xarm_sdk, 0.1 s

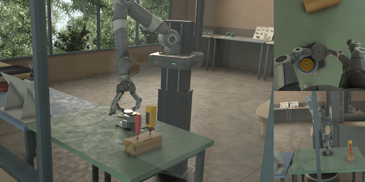R 532 -22 924, 30 31 -90, 76 -65 3, 47, tips 0 -36 159, 30 95 176, 0 34 162, -30 95 176. Camera 2114 914 1529, -84 -47 -26, -49 87 2
arm.set_servo_cartesian([532.1, -21.8, 924.3, 178.3, -25.5, 50.0])
arm.set_gripper_position(261)
arm.move_thumb(0.0, -36.4, 159.1)
arm.move_index(30.3, 94.8, 176.0)
arm.move_middle(0.0, 33.6, 161.7)
arm.move_ring(-30.3, 95.3, 176.4)

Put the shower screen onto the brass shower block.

arm.set_servo_cartesian([491.0, -29.8, 922.2, 178.8, -25.4, 50.0])
arm.set_gripper_position(176)
arm.move_thumb(0.0, -31.0, 157.0)
arm.move_index(30.3, 94.5, 176.2)
arm.move_middle(0.0, 25.1, 159.1)
arm.move_ring(-30.3, 95.0, 176.6)
